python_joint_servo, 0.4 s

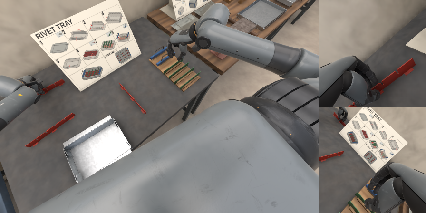R joints -16 72 2 131 63 -54 9, 469 -327 985, 0 1 -100, 90 43 1, 20, tips 17 29 124, 25 66 125, 6 65 125, -13 40 67. L joints 55 44 -80 54 44 -28 60, 748 318 832, 6 1 -100, -99 -12 -6, 13, tips 17 -33 124, 25 -64 124, 6 -62 124, -13 -40 67. Torso joints 725. Base. Camera 103 -30 1457, 36 -21 -91, -50 -87 0
right.servo_j([-0.283, 1.255, 0.040, 2.281, 1.099, -0.937, 0.164])
right.gripper.move(0.020)
right.move_thumb(0.017, 0.029, 0.124)
right.move_index(0.025, 0.066, 0.125)
right.move_middle(0.006, 0.065, 0.125)
right.move_ring(-0.013, 0.040, 0.067)
left.servo_j([0.956, 0.763, -1.403, 0.945, 0.766, -0.493, 1.047])
left.gripper.move(0.013)
left.move_thumb(0.017, -0.033, 0.124)
left.move_index(0.025, -0.064, 0.124)
left.move_middle(0.006, -0.062, 0.124)
left.move_ring(-0.013, -0.040, 0.067)
torso.move(0.725)
base.move(0.000, 0.000, 0.000)

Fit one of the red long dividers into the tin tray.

right.servo_j([-0.282, 1.255, 0.040, 2.280, 1.100, -0.937, 0.163])
right.move_thumb(0.017, 0.028, 0.124)
left.servo_j([0.954, 0.757, -1.403, 0.935, 0.762, -0.489, 1.048])
left.gripper.move(0.001)
left.move_thumb(0.017, -0.041, 0.124)
left.move_index(0.025, -0.059, 0.124)
left.move_middle(0.006, -0.056, 0.124)
